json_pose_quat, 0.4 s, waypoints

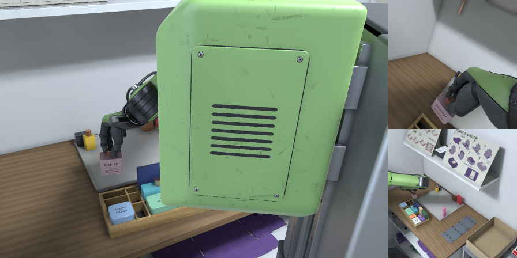R 346 -398 162, 19 0 -98, 69 -71 13, 10, tips 14 34 125, 25 59 126, 6 59 125, -10 44 55. Base. Camera 64 369 662, 7 -87 -48, -100 -10 2
{"arm": {"position": [0.346, -0.398, 0.162], "rotation": [0.035, 0.920, 0.379, 0.089], "gripper": 0.010, "thumb": [0.014, 0.034, 0.125], "index": [0.025, 0.059, 0.126], "middle": [0.006, 0.059, 0.125], "ring": [-0.010, 0.044, 0.055]}, "base": [0.000, 0.000, 0.000]}

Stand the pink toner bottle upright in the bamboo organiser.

{"arm": {"position": [0.323, -0.341, 0.165], "rotation": [-0.027, 0.898, 0.431, 0.086], "gripper": 0.000, "thumb": [0.019, 0.051, 0.119], "index": [0.022, 0.047, 0.121], "middle": [0.006, 0.054, 0.123]}, "base": [0.000, 0.000, -0.001]}
